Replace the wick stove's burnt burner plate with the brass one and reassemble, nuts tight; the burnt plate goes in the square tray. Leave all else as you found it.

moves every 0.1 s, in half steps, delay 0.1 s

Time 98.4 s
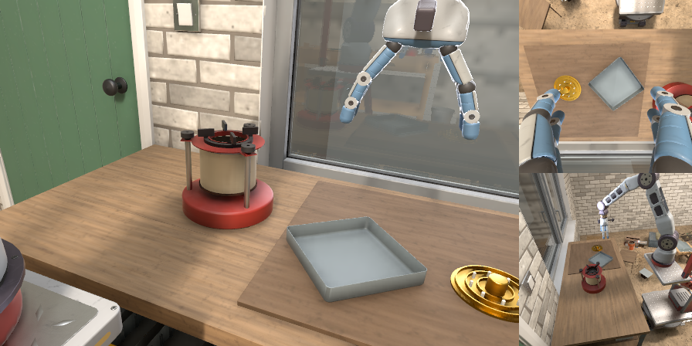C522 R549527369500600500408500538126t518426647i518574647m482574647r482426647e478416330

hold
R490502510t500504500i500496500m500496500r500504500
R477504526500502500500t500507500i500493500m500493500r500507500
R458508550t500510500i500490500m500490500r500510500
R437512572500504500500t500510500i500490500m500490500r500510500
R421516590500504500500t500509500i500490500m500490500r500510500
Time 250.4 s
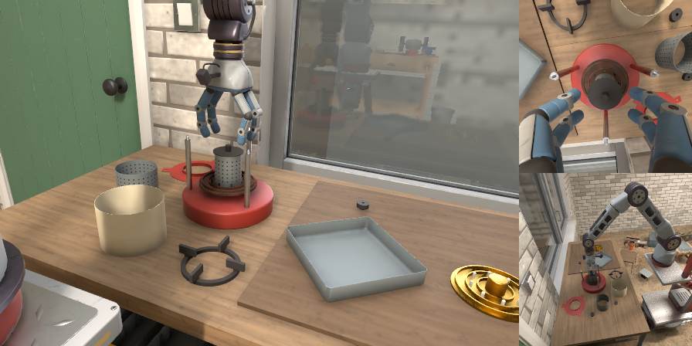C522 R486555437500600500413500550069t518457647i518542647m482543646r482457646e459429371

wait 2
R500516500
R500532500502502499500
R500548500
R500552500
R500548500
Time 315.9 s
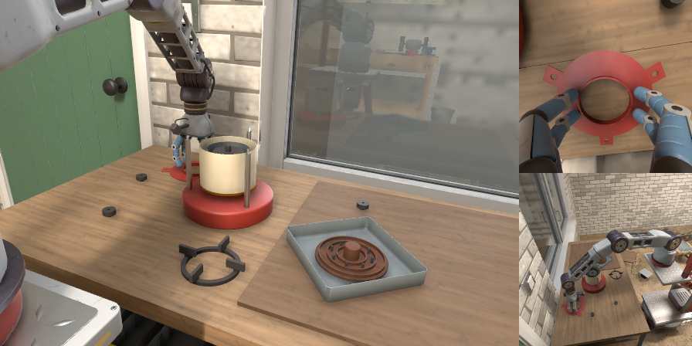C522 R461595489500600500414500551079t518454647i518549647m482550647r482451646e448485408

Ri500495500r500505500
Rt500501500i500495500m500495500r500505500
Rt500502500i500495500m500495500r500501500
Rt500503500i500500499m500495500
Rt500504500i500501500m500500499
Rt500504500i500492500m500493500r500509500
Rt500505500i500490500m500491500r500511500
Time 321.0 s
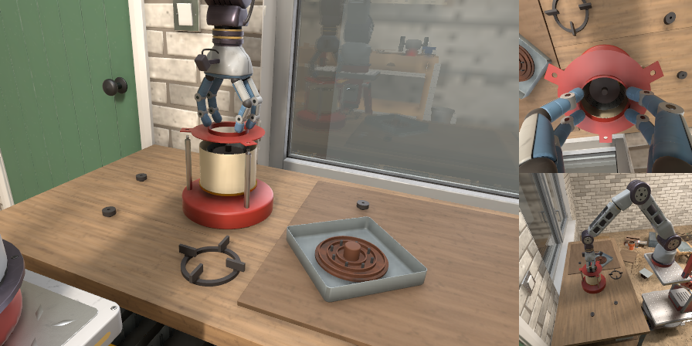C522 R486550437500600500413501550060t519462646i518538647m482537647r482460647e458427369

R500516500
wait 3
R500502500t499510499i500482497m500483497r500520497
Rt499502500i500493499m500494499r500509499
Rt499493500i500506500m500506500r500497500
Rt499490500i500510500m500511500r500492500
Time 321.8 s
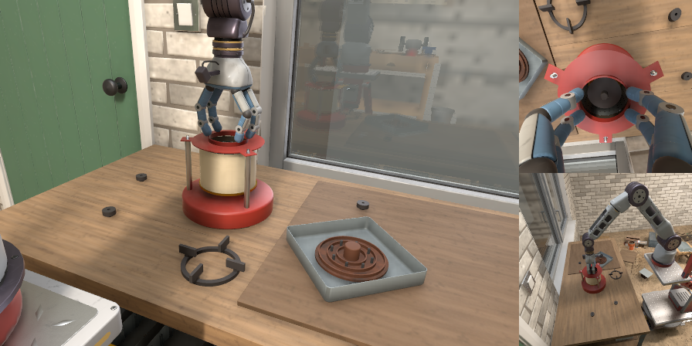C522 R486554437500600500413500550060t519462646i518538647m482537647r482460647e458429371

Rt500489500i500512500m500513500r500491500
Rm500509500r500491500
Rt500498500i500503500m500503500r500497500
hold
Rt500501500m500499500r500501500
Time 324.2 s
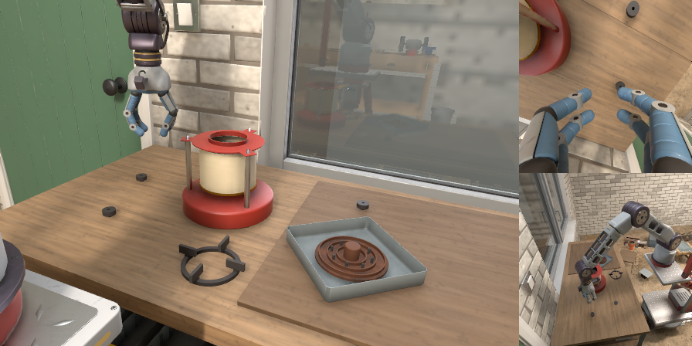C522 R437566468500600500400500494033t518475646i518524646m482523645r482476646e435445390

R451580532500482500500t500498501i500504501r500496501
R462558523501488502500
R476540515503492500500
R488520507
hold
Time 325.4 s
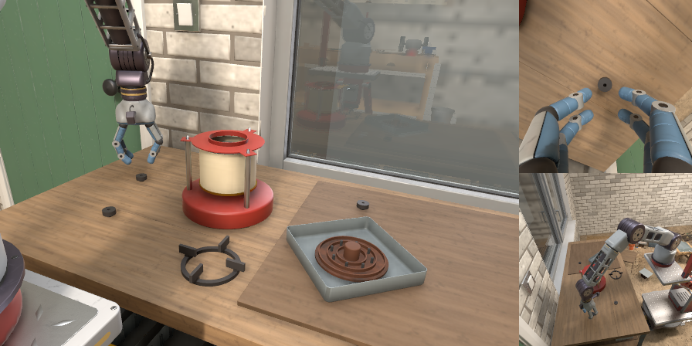C522 R427585475500600500402500482038t518473647i518527647m482527647r482473647e429462401

R500546500
R500532500
R500516500
hold
hold
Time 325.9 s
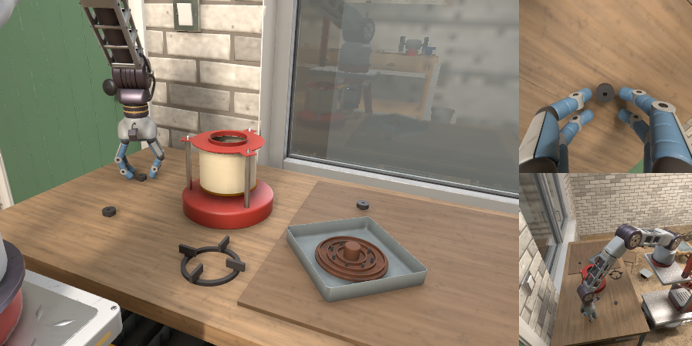C522 R427595474500600500402500482038t518473647i518527647m482527647r482473647e428469404

Rt500502500i500498500m500498500r500502500
Rt500506500i500495500m500494500r500505500
Rt500509500i500491500m500491500r500509500
Rt500508500i500489500m500489500r500511500
Rt500506500i500495500m500495500r500505500
Rt500501500i500500499m500495500r500505500
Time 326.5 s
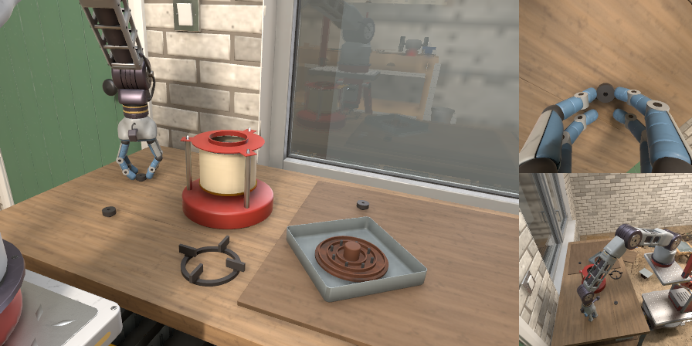C522 R427595475500600500402500482023t518481647i518520647m482517647r482482647e428469404

Rt500504498i500495498m500497498r500503498
Rt500508497i500489496m500492497r500508497
Rt500511496i500484495m500488495r500512495
hold
Ri500484495
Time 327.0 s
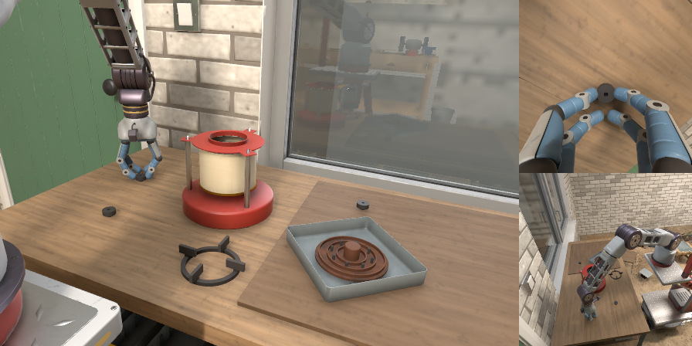C522 R427595474500600500402500482021t518482647i518519646m482508643r482492643e428469404

Rm500497499r500503499
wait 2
R500484500
R500468500
R500458500
R500462500498500501500
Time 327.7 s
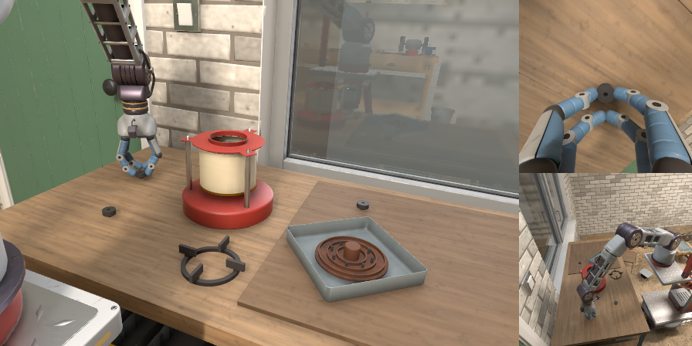C522 R427591475500600500402500482021t518482647i518519647m482506643r482493643e428466403

R500474500
hold
hold
hold
R513486497500496500500
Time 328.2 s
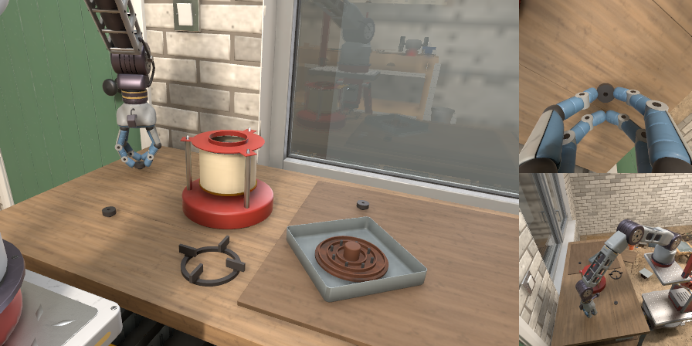C522 R427586475500600500402500482021t518482647i518519647m482506643r482493643e429463401

R528468493500490500500
R548444489500484500500
R561428486500480500500
R574414484500478500500
R579410483499476498500
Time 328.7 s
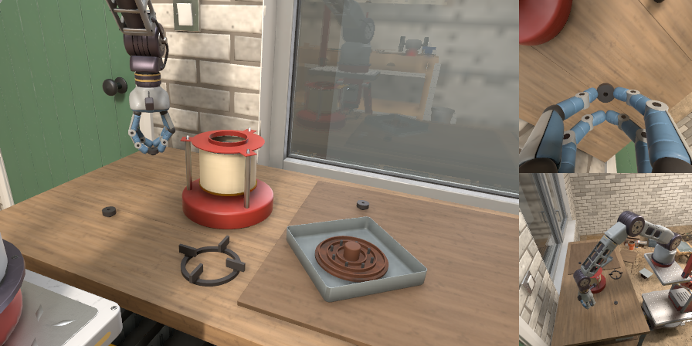C522 R438573472499600500405500469021t518482647i518519647m482506643r482493643e434455397

R582408480499474498500
R582410480500474500500
R585424480500474500500
R589442479499472498500
R600462478499468498500
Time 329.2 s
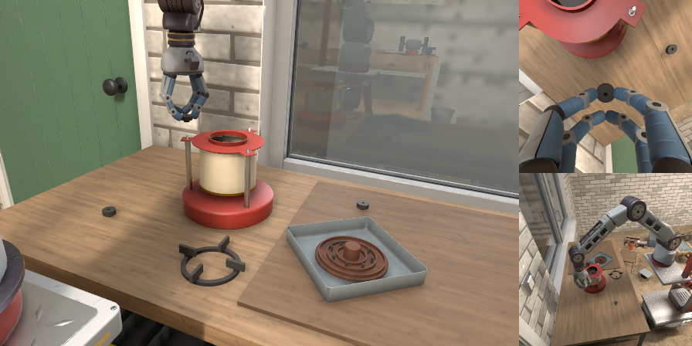C522 R460551467500600500415500448021t518482647i518519647m482506643r482493643e445441387

R611476475499464498500
R611486475500466500500
R599488479500468500500
R574490484499476498500
R548496489499484498500
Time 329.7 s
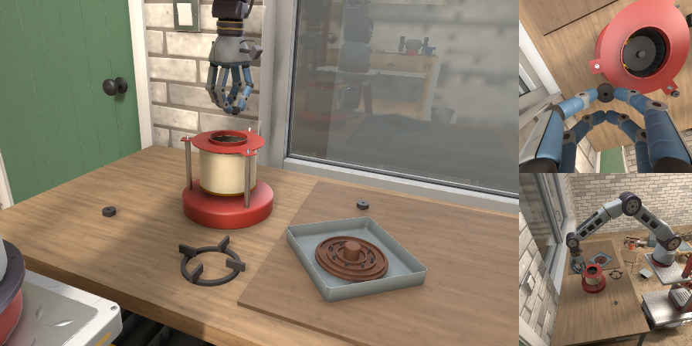C522 R487545461499600500434500425021t518482647i518519647m482506643r482493643e458439382

R523498494
hold
hold
hold
hold
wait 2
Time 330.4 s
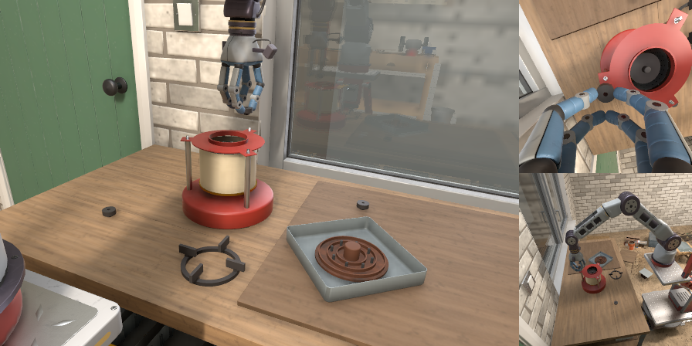C522 R491545460500600500438500422021t518482647i518519647m482506643r482493643e461440381

R505512496
R509526492
R511532494
R509528495
R505524496
R503518497502506499500
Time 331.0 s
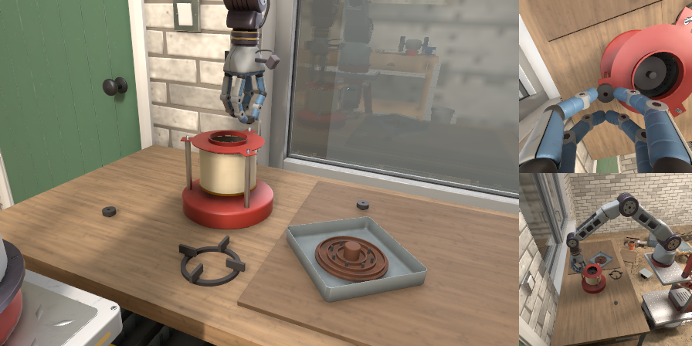C522 R493551459500600500438500422021t518482647i518519647m482506643r482493643e462441382

R505510503502542499500
R511502507500580500500
R515500509500596500500
R515500506500600500500
R517500502501602502500
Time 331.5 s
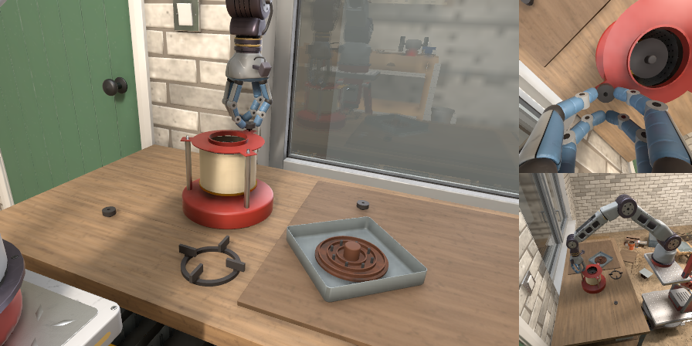C522 R495553459500600500409500459021t518482647i518519647m482506643r482493643e464443383

R517500499501602502500
R516500497500600500500
R515500493500600500500
R514500491500602500500
R511500488500602500500
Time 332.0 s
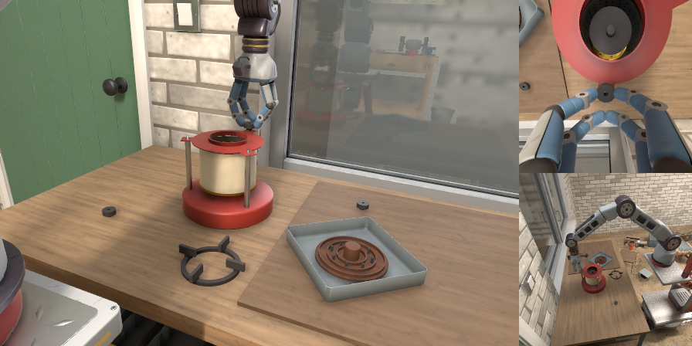C522 R499553459500600500412500548021t518483647i518519647m482506643r482493643e466444383

R510500487500600500500
R507500487500600500500
R503500485500602500500
R500500484501602502500
R497500484501600502500
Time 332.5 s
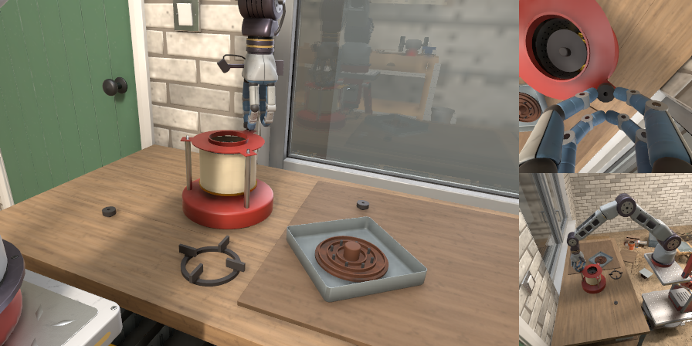C522 R501553456501600500487500599021t518483647i518519647m482506643r482493643e467443381

R496500485498600501500
R493500488498602501500
R491500489500594500500
R494500492500560500500
hold
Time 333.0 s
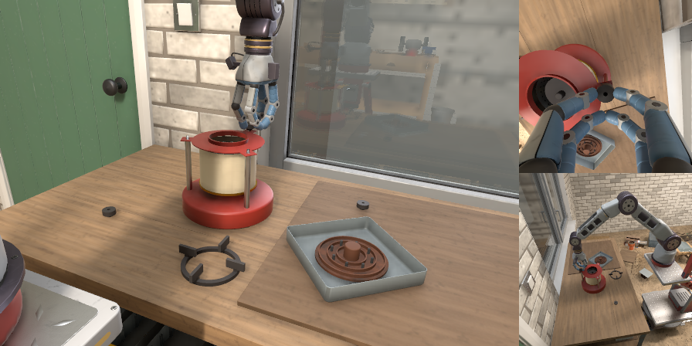C522 R500553452500600500570500572021t518482647i518519647m482506643r482493643e466440379

R500500500500504500500
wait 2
Rt500508497i500489496m500498499r500502499
Rt500503499i500496499m500499500r500501500
Rt500499500i500501500m500501500r500499500
hold
Rt500499500i500501500m500501500r500499500
Rt500499500i500501500m500501500r500499500
Rt500497500i500503500m500503500r500497500
Rt500494499i500506499m500511501r500489501
Rm500514502r500487502
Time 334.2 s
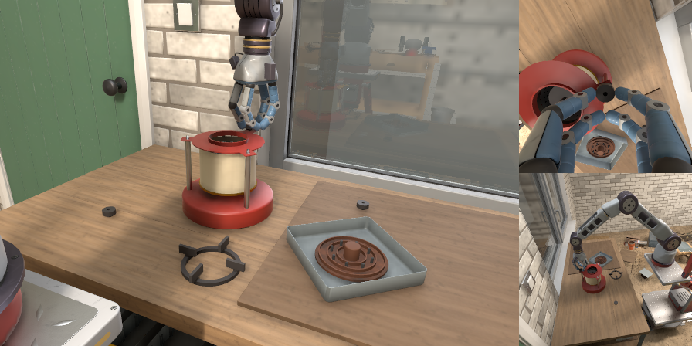C522 R500553452500600500577500564026t518479647i518522647m482508643r482491643e466440379

Rt500497500i500503500m500513503r500488503
Ri500500501m500509502r500492502
Ri500499500
R500500500500492500500r500497501
R501500507500454500500
